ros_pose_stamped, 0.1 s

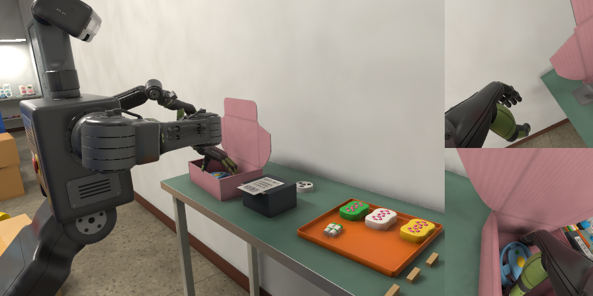R 504 132 17, 0 0 -100, 74 -67 0, 96, tips 15 -15 121, 21 106 124, 4 109 124, -12 110 120, -28 107 100. L 541 373 166, 18 1 -98, -98 -6 -18, 50, tips 15 -15 124, 21 -79 125, 4 -80 125, -12 -80 122, -27 -82 109. Base. Camera -125 -833 435, 54 80 -26, 81 -58 -8
right_pose: {position: {x: 0.5037, y: 0.1321, z: 0.0172}, orientation: {x: -0.913, y: -0.407, z: 0.001, w: 0.000}}
right_gripper: {position: 0.0960}
right_thumb: {thumb_x: 0.0154, thumb_y: -0.0153, thumb_z: 0.1214}
right_index: {index_x: 0.0211, index_y: 0.1061, index_z: 0.1240}
right_middle: {middle_x: 0.0036, middle_y: 0.1092, middle_z: 0.1240}
right_ring: {ring_x: -0.0124, ring_y: 0.1100, ring_z: 0.1200}
right_little: {little_x: -0.0278, little_y: 0.1071, little_z: 0.1004}
left_pose: {position: {x: 0.5405, y: 0.3733, z: 0.1657}, orientation: {x: -0.724, y: 0.684, z: -0.062, w: 0.064}}
left_gripper: {position: 0.0498}
left_thumb: {thumb_x: 0.0150, thumb_y: -0.0147, thumb_z: 0.1242}
left_index: {index_x: 0.0210, index_y: -0.0789, index_z: 0.1254}
left_middle: {middle_x: 0.0041, middle_y: -0.0799, middle_z: 0.1249}
left_ring: {ring_x: -0.0124, ring_y: -0.0802, ring_z: 0.1216}
left_little: {little_x: -0.0273, little_y: -0.0819, little_z: 0.1092}
base: {forward: 0.0000, left: 0.0000, turn_left: 0.000}

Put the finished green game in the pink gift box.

right_pose: {position: {x: 0.5037, y: 0.1323, z: 0.0169}, orientation: {x: -0.913, y: -0.408, z: 0.001, w: 0.000}}
right_thumb: {thumb_x: 0.0159, thumb_y: -0.0154, thumb_z: 0.1213}
right_index: {index_x: 0.0214, index_y: 0.1107, index_z: 0.1218}
right_middle: {middle_x: 0.0036, middle_y: 0.1091, middle_z: 0.1241}
right_ring: {ring_x: -0.0123, ring_y: 0.1102, ring_z: 0.1200}
right_little: {little_x: -0.0288, little_y: 0.1071, little_z: 0.1004}
left_pose: {position: {x: 0.5405, y: 0.3734, z: 0.1656}, orientation: {x: -0.724, y: 0.684, z: -0.062, w: 0.064}}
left_gripper: {position: 0.0495}
left_thumb: {thumb_x: 0.0152, thumb_y: -0.0147, thumb_z: 0.1241}
left_index: {index_x: 0.0210, index_y: -0.0788, index_z: 0.1251}
left_middle: {middle_x: 0.0041, middle_y: -0.0797, middle_z: 0.1248}
left_little: {little_x: -0.0271, little_y: -0.0824, little_z: 0.1091}
